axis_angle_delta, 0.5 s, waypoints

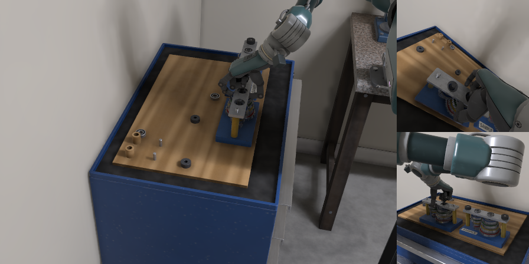R 420 -125 96, -1 2 -100, 100 1 -1, 27, tips 16 18 107, 16 76 108, 6 44 64, -10 42 57, -22 41 52. Base. Camera 334 950 831, 14 -77 -62, -98 -21 3

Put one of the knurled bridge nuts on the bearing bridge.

position: 0.0 0.0 3.1; gripper: 2.8; thumb: 0.0 0.0 0.0; index: 0.0 0.0 0.0; middle: 0.0 -0.1 0.9; ring: 0.0 -0.1 0.7; little: 0.1 -0.2 0.7
base: 0.0 0.0 0.0
